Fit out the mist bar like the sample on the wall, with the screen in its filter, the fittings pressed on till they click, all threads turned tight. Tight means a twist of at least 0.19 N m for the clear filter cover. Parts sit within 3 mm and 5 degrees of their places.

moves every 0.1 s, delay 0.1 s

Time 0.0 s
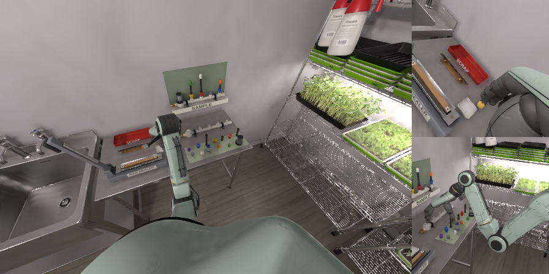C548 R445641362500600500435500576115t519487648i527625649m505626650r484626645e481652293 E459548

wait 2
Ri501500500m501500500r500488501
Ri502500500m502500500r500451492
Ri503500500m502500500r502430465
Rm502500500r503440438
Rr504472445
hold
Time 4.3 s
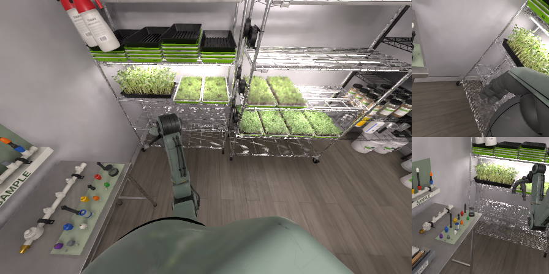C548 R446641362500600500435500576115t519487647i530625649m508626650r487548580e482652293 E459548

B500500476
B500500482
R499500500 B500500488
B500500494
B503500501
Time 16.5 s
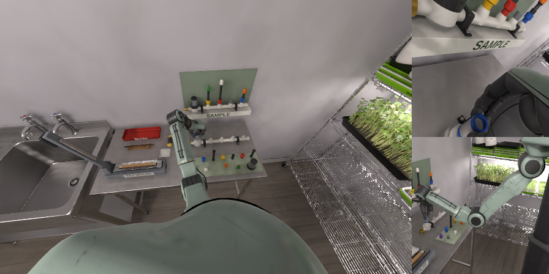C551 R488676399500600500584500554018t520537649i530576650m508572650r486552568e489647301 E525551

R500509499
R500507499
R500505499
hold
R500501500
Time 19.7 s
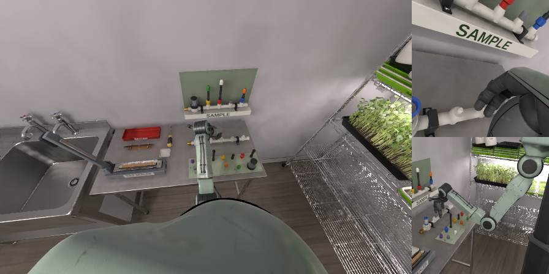C551 R518678389500600500555500583058t520518649i531594650m508595650r486549579e508659283 E525551

R546497481500483499500
R545497479500483499500
R544497477500482500500
R543497476500482500500
R542497475500483500500
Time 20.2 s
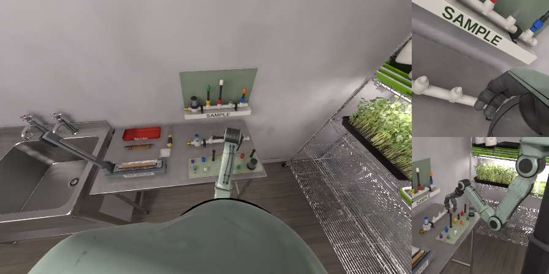C551 R540676379500600500528500596058t520518649i531594650m508595650r486549579e516661276 E525551

R542497473500483500500
R541497471499483500500
R540496471499483499500
R540496471499483499500
R538498472499482500500
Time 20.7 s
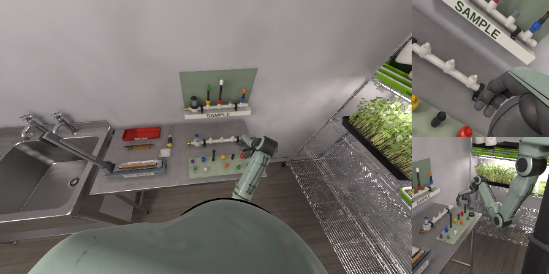C551 R563674364500600501495499600058t520518649i531594650m508595650r486549579e527660272 E525551

R530505478500482500500
R520511486500484500500
R510509493499491500500
R502503498499497500500
R499500500
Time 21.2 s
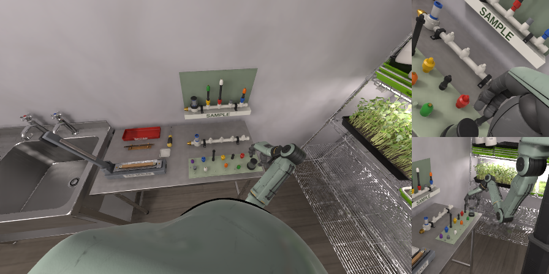C551 R577677353500600501467499594058t520518649i531594650m508595650r486549579e537658272 E525551

hold
R500501501t500502500i500498500m500499500
R498511502t500505500i500495500m500495500
R496521502t500509500i500492500m500492500
R497523501t500511500i500490500m500490500
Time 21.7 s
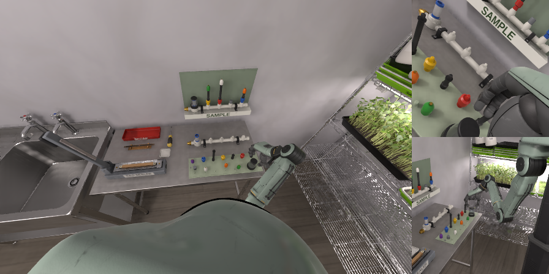C551 R576679354500600501467499594054t520519649i531592650m508593650r486549579e536658272 E525551

R499519501t500511500i500489500m500489500
R500511500t500501500i500499500m500499500
Rt501509498i499496499m500497499r500500498
Rt501519495i499492498m500493497r500500496
Rt502524493i499488497m500489496
